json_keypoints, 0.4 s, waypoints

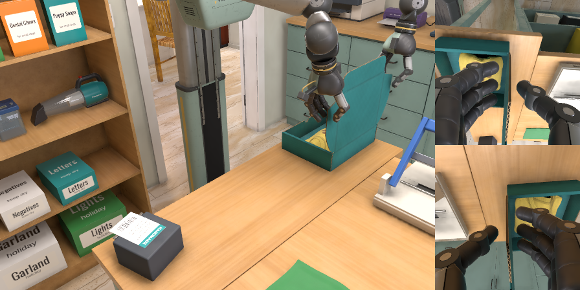R 685 -155 211, 0 26 -96, -100 -1 -1, 22, tips 0 -21 144, 23 19 146, 0 19 146, -23 19 146. L 680 162 209, 0 -26 -97, 100 0 0, 22, tips 0 21 145, 23 -19 147, 0 -19 146, -23 -19 146. Base. Camera 1220 -960 706, -67 52 -52, 64 76 -7
{"right": {"points": [684.1, -186.3, 327.0, 705.6, -154.3, 211.4, 663.6, -154.8, 211.1], "thumb": [0.0, -20.7, 144.5], "index": [23.0, 18.8, 146.4], "middle": [0.0, 18.9, 146.4], "ring": [-23.0, 18.7, 146.4]}, "left": {"points": [680.8, 193.2, 324.4, 701.5, 162.0, 208.5, 659.3, 162.1, 208.6], "thumb": [0.0, 20.5, 144.8], "index": [23.0, -19.1, 147.2], "middle": [0.0, -19.4, 146.4], "ring": [-23.0, -19.4, 146.4]}, "base": [0.0, 0.0, 0.000]}

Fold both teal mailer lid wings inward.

{"right": {"points": [684.2, -185.8, 327.3, 703.3, -154.5, 211.6, 666.7, -154.7, 211.3], "thumb": [0.0, -17.9, 144.5], "index": [23.0, 14.8, 146.4], "middle": [0.0, 15.4, 146.4], "ring": [-23.0, 14.7, 146.4]}, "left": {"points": [680.4, 193.6, 325.0, 698.0, 162.8, 209.0, 662.0, 162.8, 209.1], "thumb": [0.0, 16.6, 144.8], "index": [23.0, -14.8, 146.5], "middle": [0.0, -15.9, 146.4], "ring": [-23.0, -15.9, 146.4]}, "base": [-0.1, 0.0, 0.000]}
